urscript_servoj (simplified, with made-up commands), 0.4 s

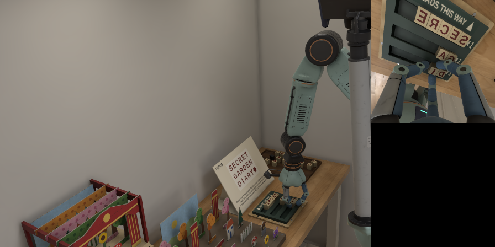R joints -38 29 136 -31 10 134, 246 213 33, 2 0 -100, 42 -91 0, 22, tips 0 -18 146, 16 7 146, -20 9 146. Torso joints 287. Base. Camera -821 1017 943, 86 -33 -39, -40 -91 -10
servoj([-0.6697, 0.5092, 2.3734, -0.5447, 0.1674, 2.3376])
rq_move(215)
set_thumb([0.000, -0.018, 0.146])
set_index([0.016, 0.007, 0.146])
set_middle([-0.020, 0.009, 0.146])
set_torso([0.287])
set_base([0.000, 0.000, 0.0000])

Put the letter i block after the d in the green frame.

servoj([-0.6701, 0.4791, 2.3774, -0.4725, 0.1898, 2.2644])
rq_move(202)
set_thumb([0.000, -0.018, 0.147])
set_index([0.022, 0.011, 0.147])
set_middle([-0.023, 0.011, 0.147])
